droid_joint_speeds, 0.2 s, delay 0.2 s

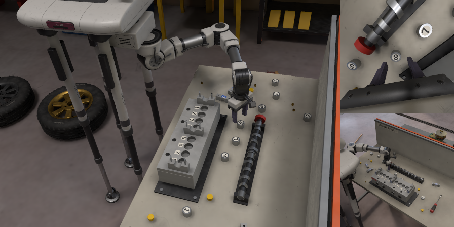R joints -48 90 89 115 89 91 142, 677 -78 885, 0 0 -100, -50 -87 0, 54. Torso joints 622. Base. Camera 891 -1220 1997, -32 66 -68, 93 34 -11

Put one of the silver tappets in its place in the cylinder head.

[0.01, -0.05, 0.08, -0.03, 0.07, -0.05, 0.02, 0.51, 0.000, 0.000, 0.000, 0.00]
